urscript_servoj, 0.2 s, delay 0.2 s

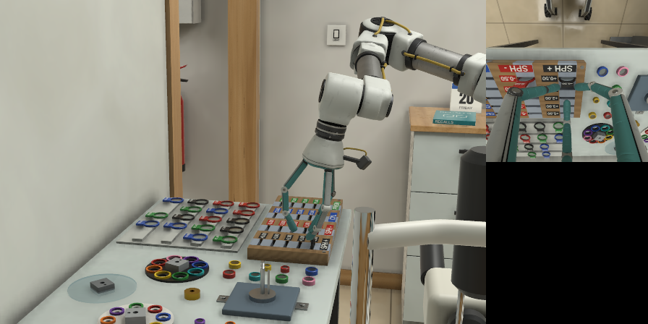R joints 113 29 -107 131 84 -75 39, 490 0 61, 21 2 -98, 43 89 11, 33, tips 0 -23 200, 21 12 200, -19 11 199. Torso joints 291. Base. Camera 244 1353 542, 26 -93 -24, -96 -27 0
servoj([1.9686, 0.5037, -1.8667, 2.2878, 1.4672, -1.3079, 0.6758])
rq_move(207)
set_thumb([0.000, -0.023, 0.200])
set_index([0.021, 0.012, 0.200])
set_middle([-0.019, 0.011, 0.199])
set_torso([0.291])
set_base([0.000, 0.000, 0.0000])

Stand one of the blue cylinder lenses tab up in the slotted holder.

servoj([1.9559, 0.4792, -1.8859, 2.0998, 1.4308, -1.2825, 0.5274])
set_index([0.021, 0.013, 0.200])
set_middle([-0.020, 0.011, 0.199])
set_base([0.000, 0.000, 0.0001])
